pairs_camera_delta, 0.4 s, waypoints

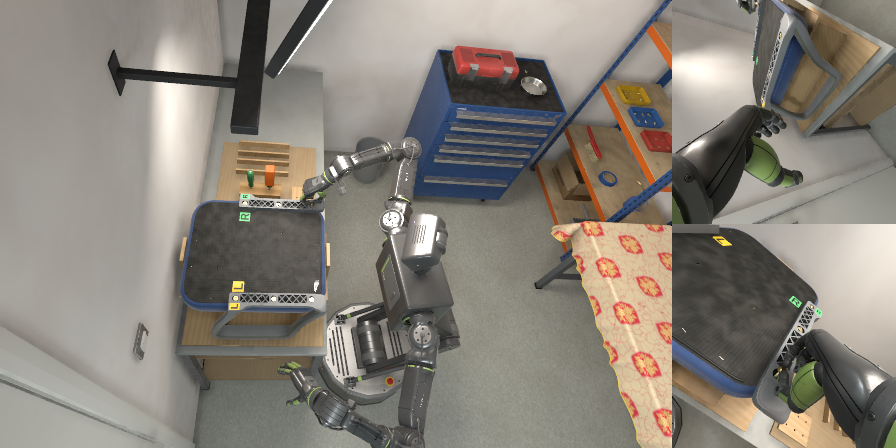R -100 -80 1721, -15 61 78, -97 5 -22, 0, tips 18 35 105, 18 56 108, 7 44 66, -10 41 59, -22 41 53. L -144 498 1308, -68 46 57, 14 85 -52, 73, tips 15 -3 125, 21 -91 126, 4 -91 125, -13 -91 122, -27 -92 108. Base. Camera 2486, 13 -52 -84

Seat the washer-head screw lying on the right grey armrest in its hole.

R: position x=+0 y=+5 z=+8 rotation rx=+0.0 ry=+0.5 rz=-0.4 thumb thumb_x=+0 thumb_y=+2 thumb_z=+0 index index_x=+1 index_y=-5 index_z=-2 middle middle_x=+0 middle_y=+0 middle_z=+1 ring ring_x=+0 ring_y=+0 ring_z=+0 little little_x=+0 little_y=+0 little_z=+0 | L: position x=-1 y=+0 z=+0 rotation rx=+0.0 ry=+0.1 rz=-0.1 grip=-1 thumb thumb_x=+0 thumb_y=+1 thumb_z=+0 index index_x=+0 index_y=+0 index_z=+0 middle middle_x=+0 middle_y=+0 middle_z=+0 ring ring_x=+0 ring_y=+1 ring_z=+0 little little_x=+0 little_y=+0 little_z=+0 | base forward=+0 left=+0 turn_left=+0.0
